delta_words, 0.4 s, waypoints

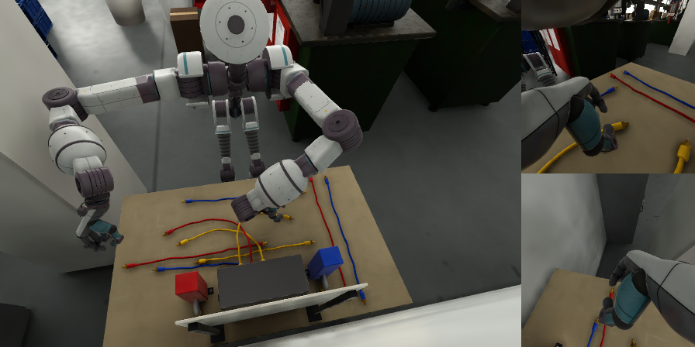R -488 863 266, 44 79 -43, -90 41 -16, 16, tips 24 33 133, 25 84 135, 9 54 93. L 125 1025 482, 49 86 -15, -30 1 -95, 16, tips 24 -32 133, 26 -84 135, 9 -54 93. Base. Camera 1069, 2 83 56, 100 -3 0

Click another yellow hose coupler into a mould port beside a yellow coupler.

R right 1 down 1 near 1 tipaway 0 open 1t500500500i500501500m500500500 L right 21 down 24 near 7 close 1t500500500i500499500m499500500 B500500500
